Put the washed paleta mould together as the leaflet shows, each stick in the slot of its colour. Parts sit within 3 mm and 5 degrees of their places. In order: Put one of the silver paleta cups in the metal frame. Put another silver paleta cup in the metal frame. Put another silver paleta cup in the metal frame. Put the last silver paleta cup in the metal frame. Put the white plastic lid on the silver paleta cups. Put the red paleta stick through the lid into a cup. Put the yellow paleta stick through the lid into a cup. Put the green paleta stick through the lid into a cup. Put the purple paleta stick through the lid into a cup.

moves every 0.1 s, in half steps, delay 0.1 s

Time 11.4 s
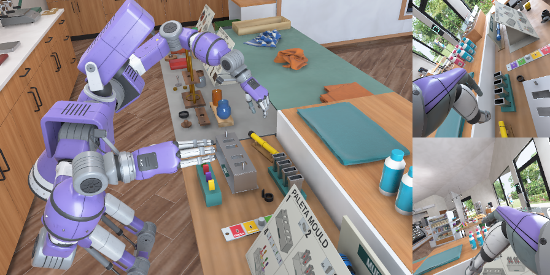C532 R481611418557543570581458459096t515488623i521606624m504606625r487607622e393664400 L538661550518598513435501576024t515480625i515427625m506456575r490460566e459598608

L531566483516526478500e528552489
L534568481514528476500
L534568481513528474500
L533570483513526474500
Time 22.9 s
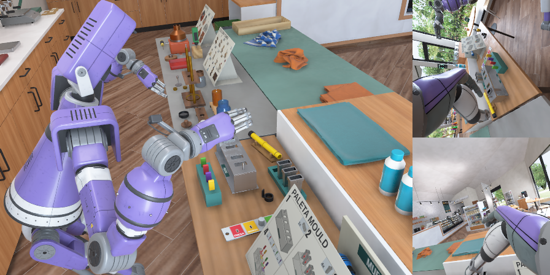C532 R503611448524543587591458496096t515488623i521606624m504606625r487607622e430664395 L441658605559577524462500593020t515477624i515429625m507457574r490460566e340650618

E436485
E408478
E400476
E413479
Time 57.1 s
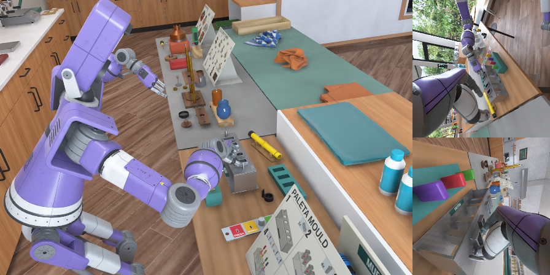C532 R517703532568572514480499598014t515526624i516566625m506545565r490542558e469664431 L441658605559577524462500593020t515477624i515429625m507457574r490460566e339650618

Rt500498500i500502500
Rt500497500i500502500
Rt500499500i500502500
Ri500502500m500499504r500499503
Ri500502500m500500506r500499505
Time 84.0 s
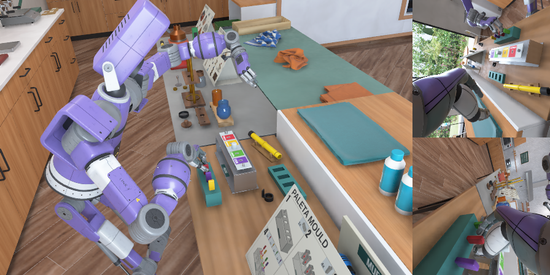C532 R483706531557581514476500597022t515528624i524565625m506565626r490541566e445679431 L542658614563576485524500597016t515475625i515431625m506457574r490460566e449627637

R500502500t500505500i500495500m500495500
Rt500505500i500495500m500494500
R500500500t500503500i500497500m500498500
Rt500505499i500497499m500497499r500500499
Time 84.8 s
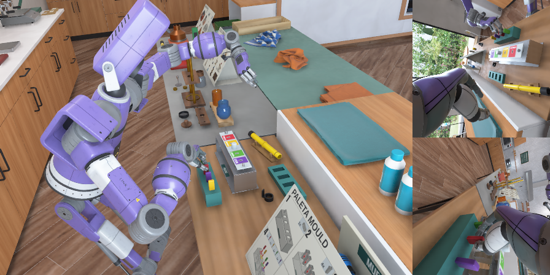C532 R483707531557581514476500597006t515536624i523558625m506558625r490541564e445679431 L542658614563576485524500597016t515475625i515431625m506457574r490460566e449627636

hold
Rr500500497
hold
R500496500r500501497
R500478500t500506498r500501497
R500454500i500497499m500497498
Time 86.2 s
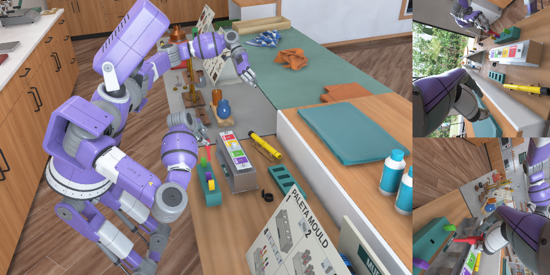C532 R487680539557581514476500597007t515536624i523558626m506558625r490542558e462667441 L542658613563577485523500597016t515475625i515431625m506457574r490460566e449627637

R550464589
R550468589e538450580
R549474591e539426568
R551480591502498499500e533412564
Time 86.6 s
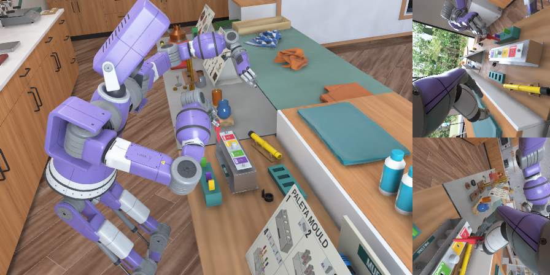C532 R498671558556581514476500597007t515536624i523558626m506558625r490542559e472658460 L542658614563577485523500597016t515475625i515431625m506457574r490460566e449627637

R543494575e522424551
R532510553e512444536
R518526527e506466516
R508530508e502482499
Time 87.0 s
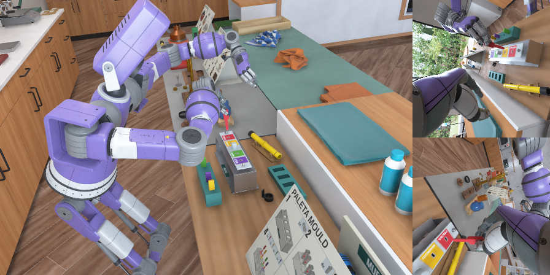C532 R507670575556581515475500597007t515536624i523558626m506558625r490542559e477642473 L542658614563577485523500597016t515475625i515431625m506457574r490460566e449627637

R502522499e501494494
hold
hold
R500500500
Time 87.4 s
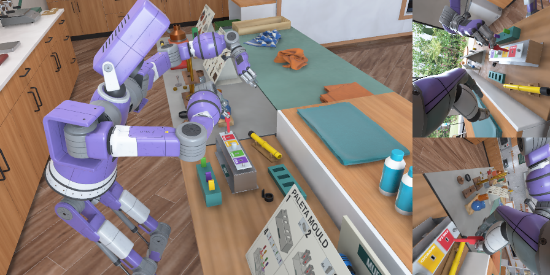C532 R508674576557581515475499597007t515536624i523558626m506558625r490542559e477640472 L542658614563577485524500597016t515475625i515431625m506457574r490460566e449627636

R500502500
R501508502497502503500
R501516502494506507500
R500522502
R500522502498502501500
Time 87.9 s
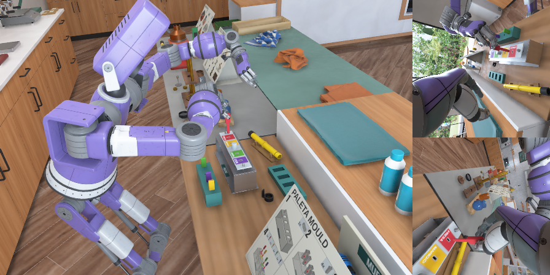C532 R508676576555583513477501597007t515536624i523558626m506558625r490542559e477640474 L542658614563576485523500597016t515475625i515431625m506457574r490460566e449627636

R500514500
hold
hold
hold
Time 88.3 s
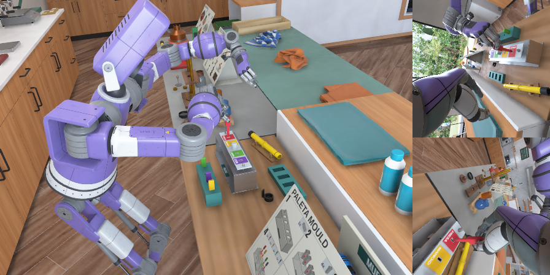C532 R508679576554583511478501597007t515536624i523558626m506558625r490542559e477641475 L542658614563576485524500597016t515475625i515431625m506457574r490460566e449627636

hold
R500504500
R500508500
R500512500
hold
R500504500
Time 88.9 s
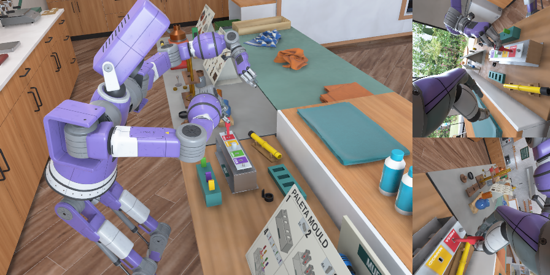C532 R508680576555583511477501597007t515536624i523558626m506558625r490542559e477642475 L542658614563576485524500597016t515475625i515431625m506457574r490460566e449627636

hold
hold
R500518500
R500536498
R502546499
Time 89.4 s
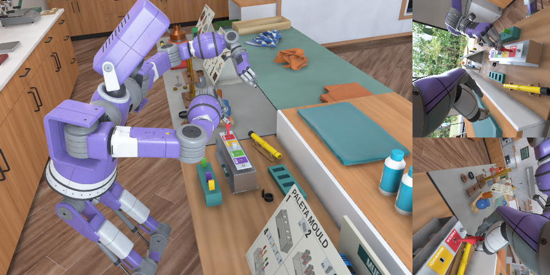C532 R508683576555583511477502597007t515536624i523558626m506558625r490542559e477643475 L542658614563576485524500597016t515475625i515431625m506457574r490460566e449627637

R500548500500498500500
R500540502
R500526500t501504499i500498499m500498500
R500512500t500501500i500499500m500499500
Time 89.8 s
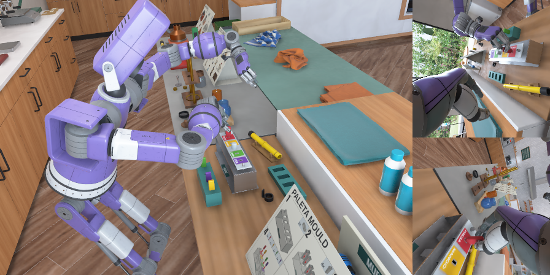C532 R508692576554583512477502597007t515536624i523558626m506558625r490542559e475649475 L542658614563577485524500597016t515475625i515431625m506457574r490460566e449627636

R500504500t500499500i500501500m500501500
Rt500499500i500502500
Rt500498500i500502500m500502500
Rt500497500i500503500m500503500
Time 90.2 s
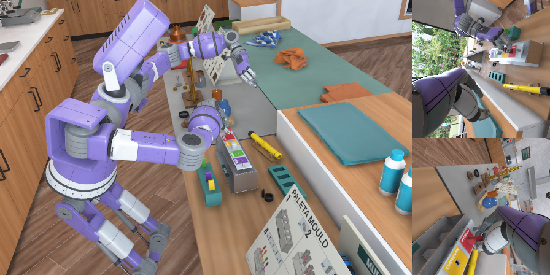C532 R508694576554583512477502597009t515535625i523559626m506559625r490542559e475650475 L542658614563576485524500597016t515475625i515431625m506457574r490460566e449627636

Rt500494500i500506500m500506500r500500501
Rr500499504
Rr500499505
Rr500499505
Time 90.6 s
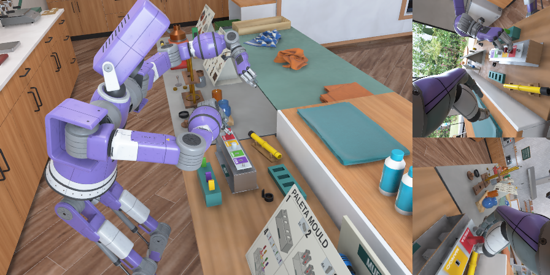C532 R508694576554583512477502597017t515530625i523563625m507563625r490542559e475650475 L542658614563576485524500597016t515475625i515431625m506457574r490460566e449627636

hold
Rr500499502
hold
Rr500500501
hold
R500496500
R500480500
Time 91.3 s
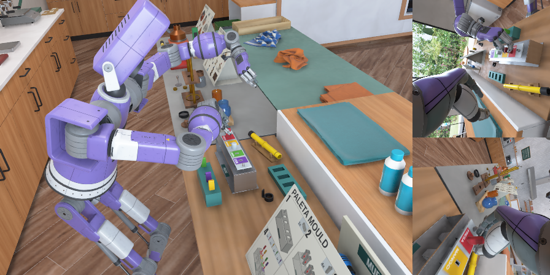C532 R508694576554583512477502597022t515528625i523565626m507565625r490540566e475650475 L542658614563576485524500597016t515475625i515431625m506457574r490460566e449627636

R497462497
R487460486
R472468470e506480467
R454478447
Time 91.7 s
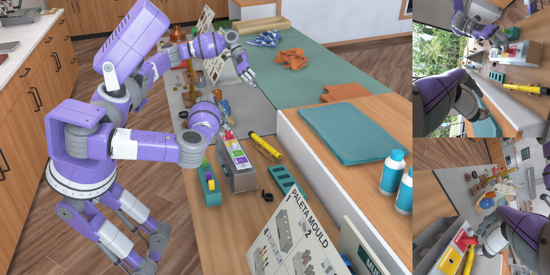C532 R507687575554583512477502597022t515528625i523565626m507565625r490540566e476647473 L542658614563576485524500597016t515475625i515431625m506457574r490460566e449627637

R441488425
R438498410502500499500
R444504403
R452508397
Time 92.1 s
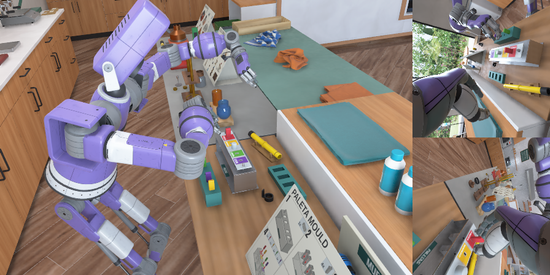C532 R497684563555583512477501597022t515528625i523566626m507565625r490540566e475647457 L542658614563576485524500597016t515475625i515431625m506457574r490460566e449627636

R463512396
R472516392500502500500e453498391
R480518390
R489520388499500498500
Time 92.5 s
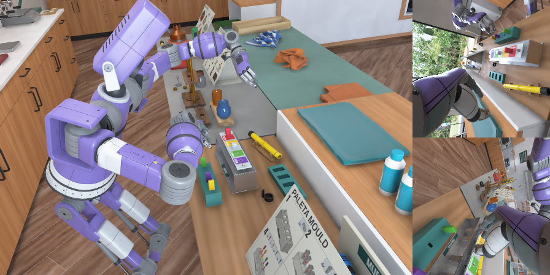C532 R487686538556582513477500597022t515528625i523566626m507565625r490540566e467649434 L542658614563576485524500597016t515475625i515431625m506457574r490460566e449627637

R497524390
R507528401500500500500
R514532413
R513534441
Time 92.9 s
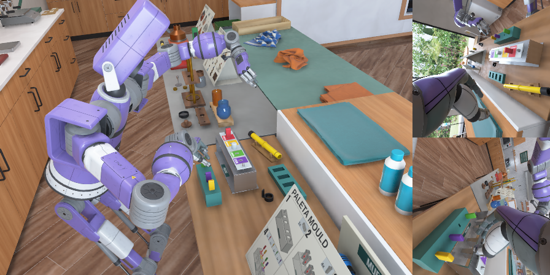C532 R486691515557581513477500597022t515528625i523566626m507565625r490540566e451646413 L542658613563576485524500597016t515475625i515431625m506457574r490460566e449627636

R508532469500500500500
R505520489
R502508499
hold
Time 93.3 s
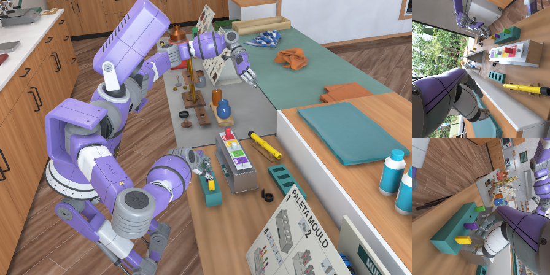C532 R488697506557581514477500597022t515528625i523566626m507565625r490540566e444646407 L542658614563576485524500597016t515475625i515431625m506457574r490460566e449627637

hold
R500512500
R500526500
R500532500
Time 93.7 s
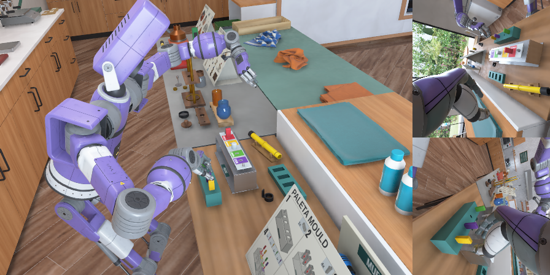C532 R488698506557581513477500597022t515528625i523566626m507565625r490540566e444647407 L542658614563576485524500597016t515475625i515431625m506457574r490460566e449627637

R498532500
R500528498
R498524500
R500516500
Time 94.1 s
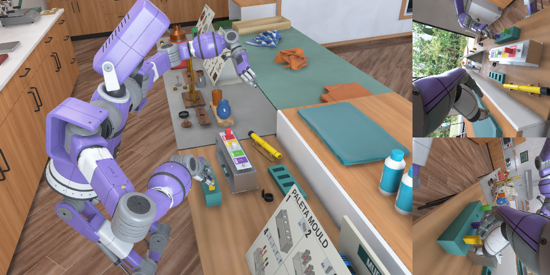C532 R488705506557581514477500597022t515528625i523566626m507565625r490540566e443651408 L542658614563576485524500597016t515475625i515431625m506457574r490460566e449627637

R500506500
hold
Rt500504500i500497500m500497500
Rt500506500i500495500m500495500
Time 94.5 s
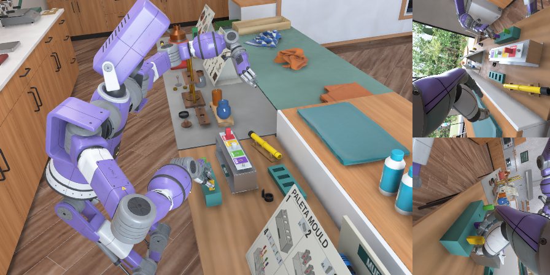C532 R487707506557581514477500597022t515528625i523565626m507565625r490540566e443652408 L542658614563576485524500597016t515475625i515431625m506457574r490460566e449627637

Rt500506500i500494500m500495500
Rt500506500i500494500m500495500
Rt500503499i500498499m500498499
Rt501507498i500496499m500496499r500500498
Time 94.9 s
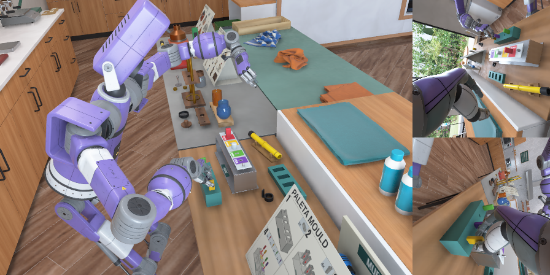C532 R487707506557581513477500597010t515535625i524559626m507559625r490540566e443652408 L542658614563576485524500597016t515475625i515431625m506457574r490460566e449627637

Rt501510496i499495498m499495498r500500497
Rt501509497
Rr500500497
Rr500500497
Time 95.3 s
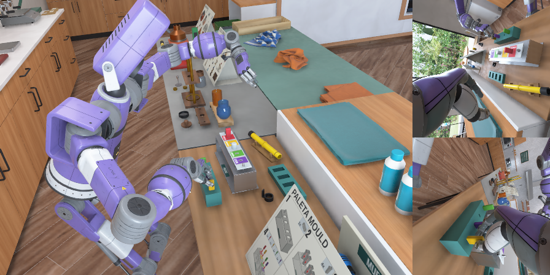C532 R487707506557581513477500597006t515537624i523558625m506558625r490540563e443652408 L542658614563576485524500597016t515475625i515431625m506457574r490460566e449627637

hold
R500498500t500507498i500496499m500497499r500501497
R500480500i500497499
R500456500t500506498r500501497
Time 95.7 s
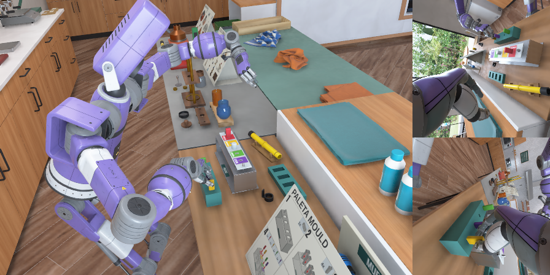C532 R487706506557581513477500597006t515537624i523558625m506558625r490541560e443652408 L542658614563576485524500597016t515475625i515431625m506457574r490460566e449627637

R500430500t500505499r500501498e510454492
R500416502m500498499e514444493
R503422505i499498499r500501500
R507440514r500500501
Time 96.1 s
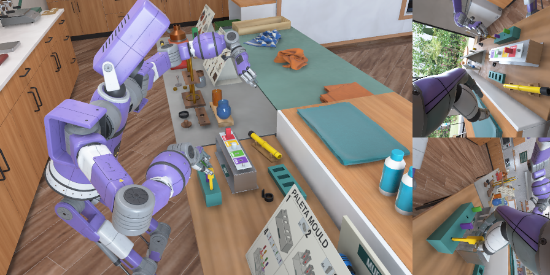C532 R488691506557581513477500597007t515536624i524558625m506558625r490542557e445643407 L542658614563577485524500597016t515475625i515431625m506457574r490460566e449627636

R516448541
R526452567
R535456583500502500500r500500501
R537460592t500504499 L500500500
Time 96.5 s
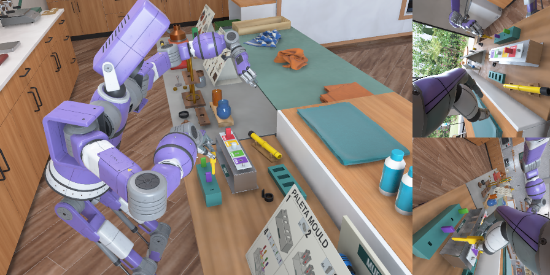C532 R492680516557581513477500597007t515536624i523558625m506558625r490542558e454638413 L542658614563577485523500597016t515475625i515431625m506457574r490460566e449628636

R537464596e570482592
R537468596e561476594
R537472596
R539476599
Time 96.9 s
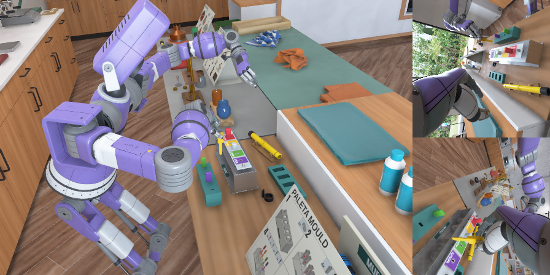C532 R499673534557581512478500598007t515536624i523558625m506558625r490542559e469634432 L542658613563577485523500597016t515475625i515431625m506457574r490460566e449627637

R539480597
R538486594502502500500
R532500576
R523514555
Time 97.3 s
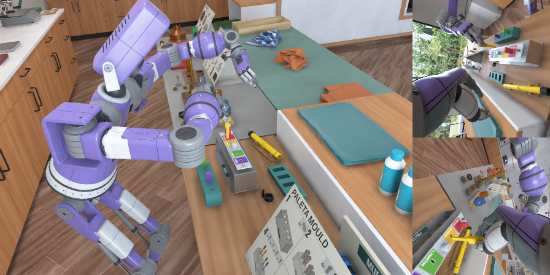C532 R507669556556582512479500598007t515536624i523558625m506558625r490542559e477631453 L542658613563577485523500597016t515475625i515431625m506457574r490460566e449627637

R513526530
R506530510
R502520500
R500508500
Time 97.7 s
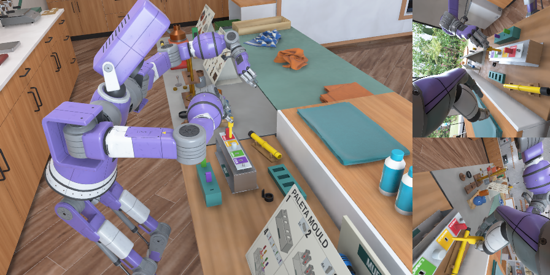C532 R510674563556582512479500598007t515536624i523558625m506558625r490542559e478634461 L542658613563577485524500597016t515475625i515431625m506457574r490460566e449627637

hold
hold
R500510500497498495500
R498518501496496493500e500498502
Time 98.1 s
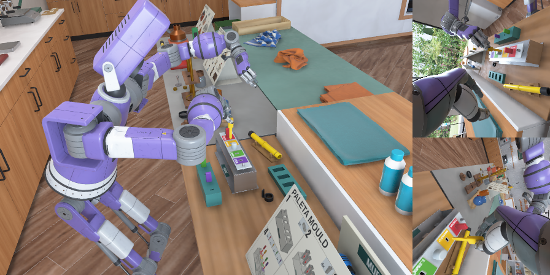C532 R510674563557581513479500598007t515536624i523558625m506558625r490542559e478635461 L542658613563576485524500597016t515475625i515431625m506457574r490460566e449627637

R498522501498498493500
R500520500
R500516500
hold
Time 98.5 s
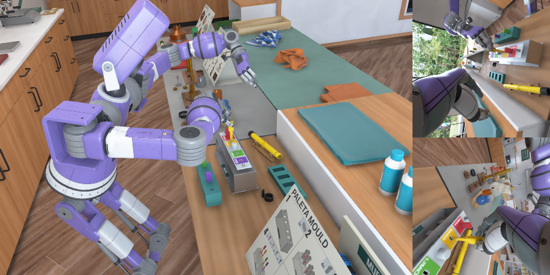C532 R510679564560579512478502597007t515536624i523558625m506558625r490542559e477636462 L542658613563576485524500597016t515475625i515431625m506457574r490460566e449627637

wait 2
R500500500
R500504500
R500508500
R500512500
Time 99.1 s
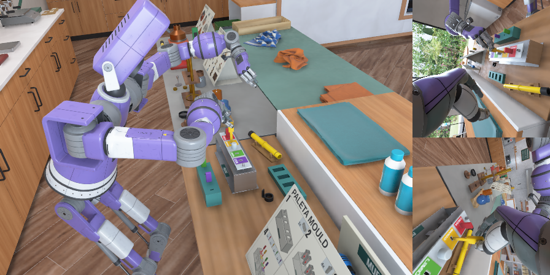C532 R510680564560579512478502597007t515536624i523558625m506558625r490542559e477637462 L542658613563576485524500597016t515475625i515431625m506457574r490460566e449627637

hold
hold
hold
R500518500
